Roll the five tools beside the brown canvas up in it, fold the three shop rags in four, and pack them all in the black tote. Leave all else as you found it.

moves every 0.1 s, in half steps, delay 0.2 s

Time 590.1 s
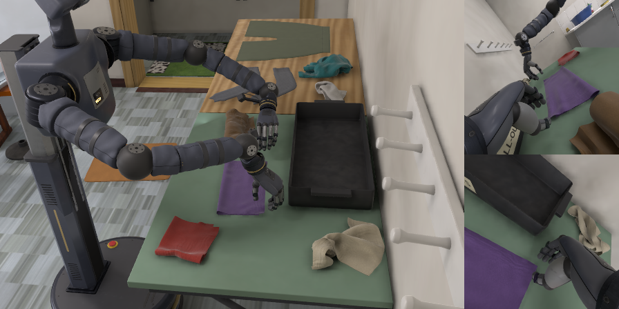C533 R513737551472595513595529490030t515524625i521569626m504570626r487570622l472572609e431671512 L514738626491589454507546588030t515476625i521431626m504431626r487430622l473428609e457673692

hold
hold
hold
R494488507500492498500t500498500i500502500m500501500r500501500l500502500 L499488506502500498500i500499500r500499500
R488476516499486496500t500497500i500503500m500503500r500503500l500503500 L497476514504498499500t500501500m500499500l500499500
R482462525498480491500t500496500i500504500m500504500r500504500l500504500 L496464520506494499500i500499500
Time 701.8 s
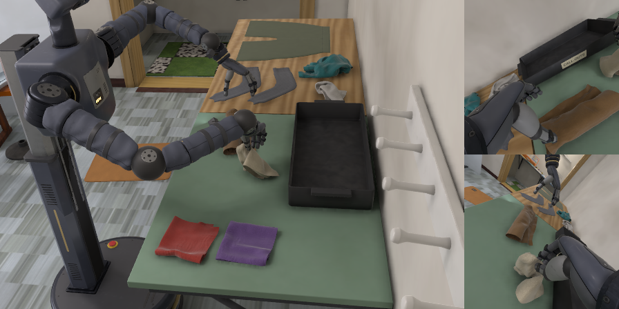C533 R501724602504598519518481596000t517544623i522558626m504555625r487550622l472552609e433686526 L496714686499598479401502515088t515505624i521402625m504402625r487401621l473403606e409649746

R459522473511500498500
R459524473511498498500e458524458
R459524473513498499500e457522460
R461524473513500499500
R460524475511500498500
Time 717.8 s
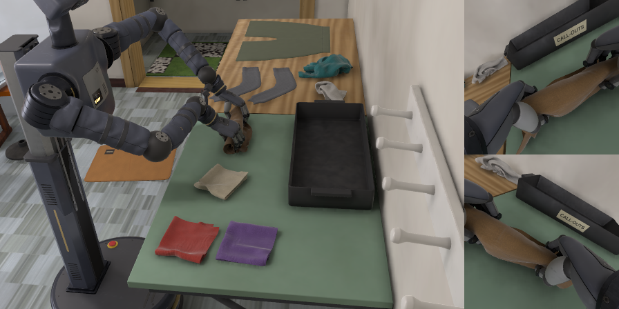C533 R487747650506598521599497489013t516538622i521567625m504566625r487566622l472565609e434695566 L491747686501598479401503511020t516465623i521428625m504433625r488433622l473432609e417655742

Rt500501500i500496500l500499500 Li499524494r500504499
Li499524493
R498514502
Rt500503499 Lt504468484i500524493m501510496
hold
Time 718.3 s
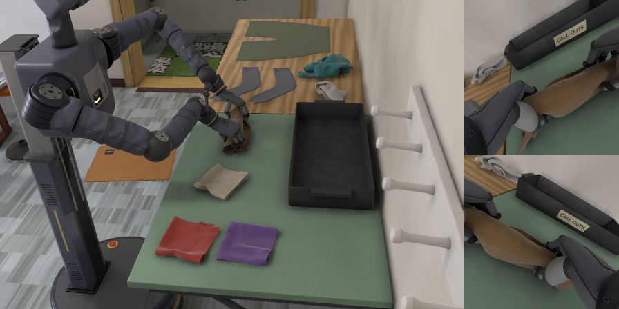C533 R488747650506598521599497488016t516535623i521567626m504565624r487566621l472563609e434695567 L491747686501598479401503512020t516466623i520429625m504434625r488434622l473432609e417655742

hold
R498514500
Rt500505499i500495499m500499501
Rt500506498i500494498
Rt500507498m500498500
Rt500506499
Rt500503499i499496499m500499500
L497512504
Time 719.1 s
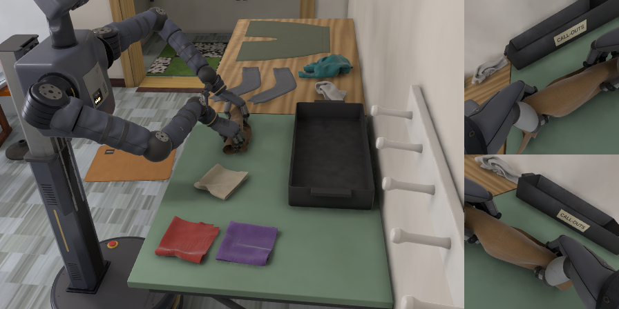C533 R487747651505598521599497489016t516535623i521567625m504565625r487566621l472563609e434695567 L492747686501598479401503511020t517466623i521429625m505434625r488434622l473432609e417655742

Ri500495499
R498512500t500505499 L497510504
Rt500506499i500494499
Rt500507498
Rt500508498i499493499m500498500
Rt501509497i499492498 L497512504
Rt501510497
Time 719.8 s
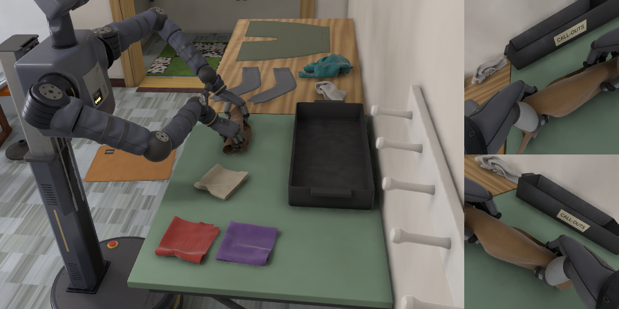C533 R487747651505598521599497489016t516535623i521567625m504565625r487566621l472563609e434695567 L491747686501598479401503511019t517466623i521429625m505434625r488434622l473432609e417655742

Rt501512496i500491497m500497499
Rt500508498i500493499m500498500
Rt500503499i500495499m500499500
R498510500 L497508504
R500506500 L497506504
R500500500 L497500504
R498494500 L497494504
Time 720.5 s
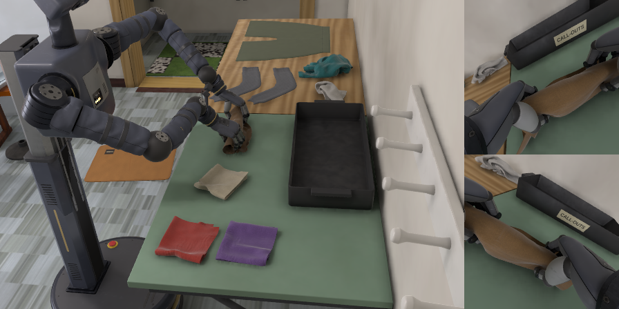C533 R487747651505598521599497489016t516535623i521567625m504565625r487566621l472563609e434695567 L491747686500598479401503511019t517466623i521429625m505434625r488434622l473432609e417655742

R498490500500500502500t500505499 L498490502
R498486500t500506499i500495499 L500484500500500502500t503467484m500511496r500504500
R500482500m500499499 L500480500
R500482498t500505498i500496499m500498499l500499500 L500482502i499518494r500507498
R500484498t500506498i500495499m500498500 L502484500t502474487i499516494m500510497r501507497
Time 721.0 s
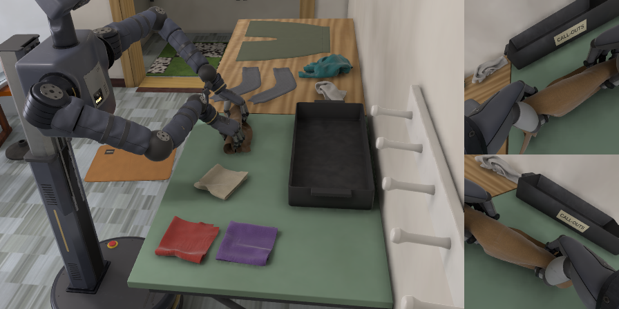C533 R487745651504598520599498489010t516539623i521563625m504564625r487565621l472563609e435694566 L491745686499598479401501512012t517462622i521436624m504435625r487434623l473433609e415654743

R498486500t500507498m500498500l500499500 L502482498500500500500t502477488
R498484500500500502500t501507498i499494499r500499500 L500480498t502474486i499517494m500511497l500501500
R498482500t501508497i499493498m500498499l500499500 L498476500
R498482500t501507497i499493498m500497499l500498500 L498478500t503473485i500518493r500503499
R498482500t501507497r500499500 L500482500500500500500t503473485m501511496
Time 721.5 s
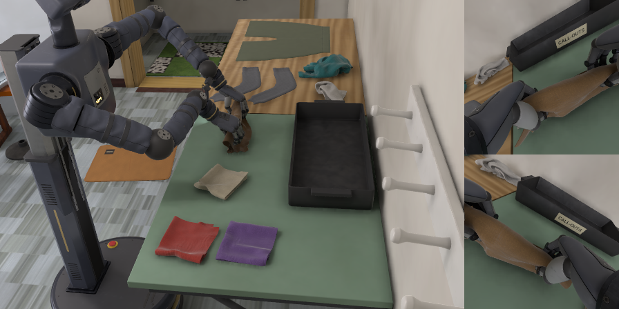C533 R487742651503598520599499488004t516543621i521562625m505562624r487565621l472562609e435693566 L491741687498598479401501512004t517457621i520439624m504437625r488439621l473434609e414653744

R498486498t501509497i500492498m500497500 L500486498t503472485
R498490498t501510496i500492497r500499500 L500488498i499519493
Rt501511495i500491497m500497499r500498500l500499500 Lm500511495l500501500
R498496500t501513495i500490497m500496499 L498494500
Rt501513494i500489496m500496498r500498500 Lt503471484i499520492m500512495
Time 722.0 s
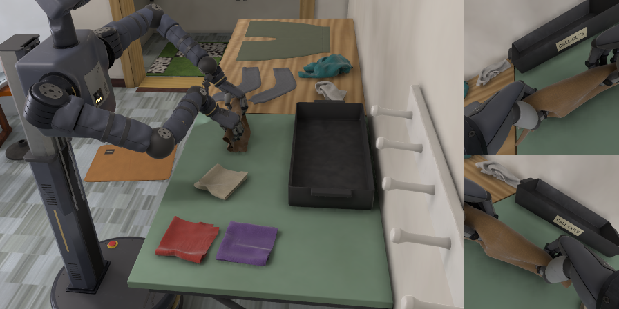C533 R487738650503598520599499488001t516545621i521560625m504560624r487564621l472560609e436692566 L491738687498598479401500512004t518457622i521439625m504438625r488440621l473434609e413652744

Rt501514493i499488496m500495498r500498500l500499500
Rt502516493
Rt502517492i499487495m500494498r500498499
R498498498i500486495r500498499
Rt502519491i500485495l500499500
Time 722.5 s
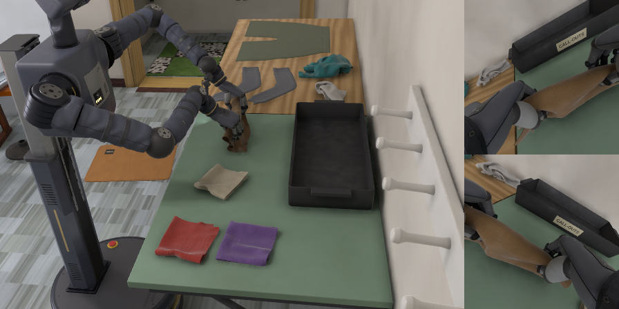C533 R487738650503598520599499489000t516545621i521561625m504560624r488559620l472559609e436691566 L491738687498598479401501512003t517457622i519439625m503439625r488440620l473435609e413652744

Rt502520490i499484494m500493497
Rt502521489
Rt502522488i499483493m501492497r500499500l500499500
Rt503523488i499482493m501492497
Rt503524487
Rt503525486i499481492m500491496r500499500
Rt503526485i500480492r500498500
Ri499479492
Rt503527484i498479491m501490496r500498500
Rl500499500
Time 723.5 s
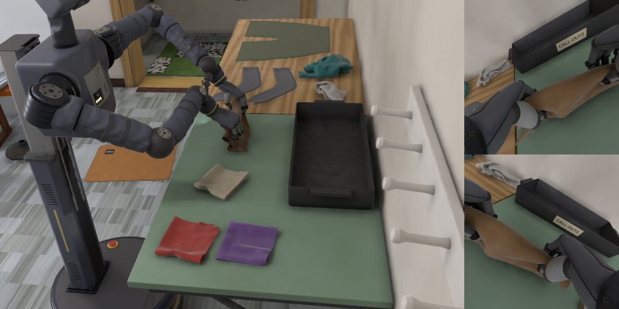C533 R487738650503598520599499488000t517546621i522561625m504559625r488557620l472557609e436692566 L491738687498598479401500512003t517457622i519439625m503439625r488440620l473435609e413652744

Ri500478491r501498500
hold
Rr500498500
Rt502527484
Rr500498499
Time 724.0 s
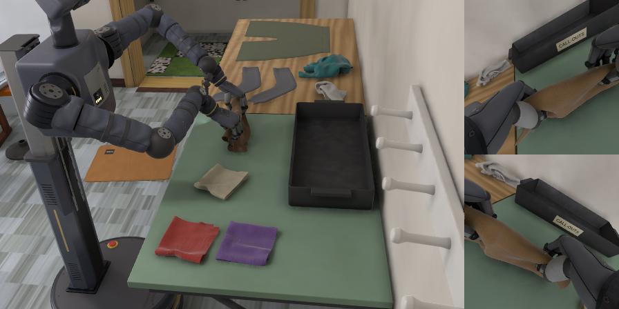C533 R487738650503598520599499488000t518547621i524560625m504557625r488555620l472556609e436692566 L491738687498598479401500512003t517457622i519439625m503439625r488440620l473435609e413652744

Rr500498499
hold
Rr500499500
hold
hold
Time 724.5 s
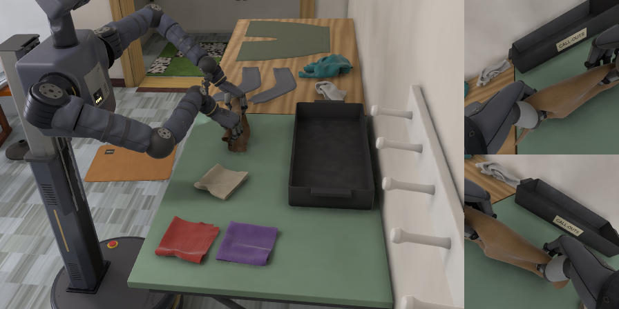C533 R487738650503598520599499488000t518547621i525560625m504557624r488553620l472556609e436692566 L491738687498598479401501512002t517457622i519439625m503440625r488440620l472435609e413652744

Rr500499500
R498496498
R498488498e509484498 L500486498
R498478498t502527484r500498500e513474495 L499476496
R499468494e516470491 L499466494
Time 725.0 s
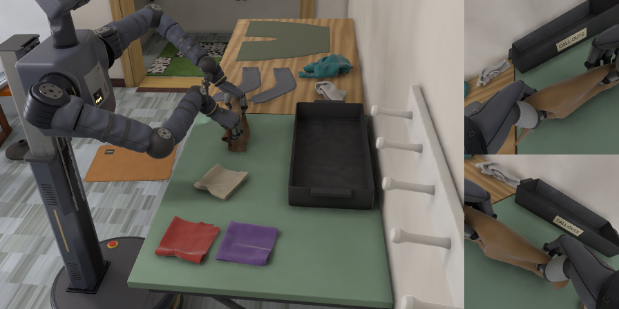C533 R487738650503598520599499488000t518547621i525560625m504557624r488552620l472556609e436692566 L491738687498598479401501512002t517457622i519439625m503440625r488440620l472435609e413652744

R498464491e515472489 L500460492
R500460490m500491496r500498499l500499500e512476490 L502458490502500498500
R500462490500502498500e510482490 L502460490i501520492r500502500
R500464490r501498499 L502462488
R501464488e511476488 L503464486
